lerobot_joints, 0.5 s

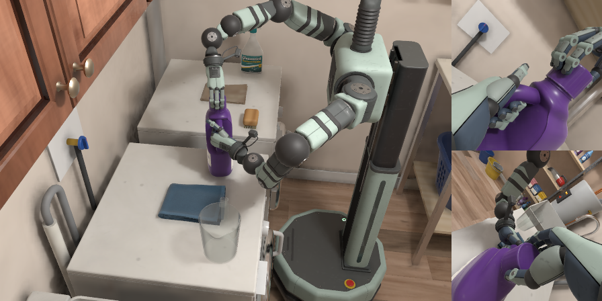R joints 120 -9 64 54 31 -59 -91, 497 151 276, -3 -1 -100, -20 98 0, 47, tips 16 10 105, 18 68 105, 3 71 105, -11 67 102. L joints 95 54 24 111 -72 4 -14, 500 163 195, 24 -96 14, -97 -25 -5, 0, tips 56 -80 67, 18 -29 56, 5 -27 48, -9 -25 44. Torso joints 768. Camera 307 1347 1068, 11 -76 -64, -99 -14 0
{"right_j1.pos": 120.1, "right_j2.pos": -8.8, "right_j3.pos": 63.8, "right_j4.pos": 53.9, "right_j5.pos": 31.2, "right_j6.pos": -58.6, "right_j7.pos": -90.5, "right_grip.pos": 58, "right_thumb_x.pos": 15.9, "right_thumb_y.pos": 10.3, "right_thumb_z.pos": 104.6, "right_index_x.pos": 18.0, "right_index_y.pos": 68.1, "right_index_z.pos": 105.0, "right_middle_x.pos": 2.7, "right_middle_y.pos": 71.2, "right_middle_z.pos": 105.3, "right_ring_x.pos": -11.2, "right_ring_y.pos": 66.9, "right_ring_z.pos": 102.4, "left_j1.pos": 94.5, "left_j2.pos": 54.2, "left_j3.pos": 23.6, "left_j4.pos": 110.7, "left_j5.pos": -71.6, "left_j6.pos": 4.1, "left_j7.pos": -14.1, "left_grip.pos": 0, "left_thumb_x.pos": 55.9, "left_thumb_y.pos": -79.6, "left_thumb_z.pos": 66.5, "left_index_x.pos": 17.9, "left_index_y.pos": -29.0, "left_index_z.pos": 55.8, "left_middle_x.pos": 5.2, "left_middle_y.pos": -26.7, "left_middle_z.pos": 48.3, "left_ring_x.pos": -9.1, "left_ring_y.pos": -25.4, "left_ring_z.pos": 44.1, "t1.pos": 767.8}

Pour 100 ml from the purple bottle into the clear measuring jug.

{"right_j1.pos": 118.0, "right_j2.pos": -15.8, "right_j3.pos": 55.6, "right_j4.pos": 39.9, "right_j5.pos": 22.6, "right_j6.pos": -76.7, "right_j7.pos": -97.5, "right_grip.pos": 40, "right_thumb_x.pos": 16.0, "right_thumb_y.pos": 63.3, "right_thumb_z.pos": 78.6, "right_index_x.pos": 17.2, "right_index_y.pos": 35.0, "right_index_z.pos": 94.1, "right_middle_x.pos": 3.5, "right_middle_y.pos": 51.4, "right_middle_z.pos": 100.2, "right_ring_x.pos": -10.1, "right_ring_y.pos": 58.7, "right_ring_z.pos": 100.4, "left_j1.pos": 94.4, "left_j2.pos": 54.2, "left_j3.pos": 23.6, "left_j4.pos": 110.7, "left_j5.pos": -71.8, "left_j6.pos": 4.0, "left_j7.pos": -14.0, "left_grip.pos": 0, "left_thumb_x.pos": 53.1, "left_thumb_y.pos": -80.8, "left_thumb_z.pos": 66.7, "left_index_x.pos": 18.4, "left_index_y.pos": -30.5, "left_index_z.pos": 51.0, "left_middle_x.pos": 3.8, "left_middle_y.pos": -32.1, "left_middle_z.pos": 45.3, "left_ring_x.pos": -9.6, "left_ring_y.pos": -30.0, "left_ring_z.pos": 39.6, "t1.pos": 767.9}
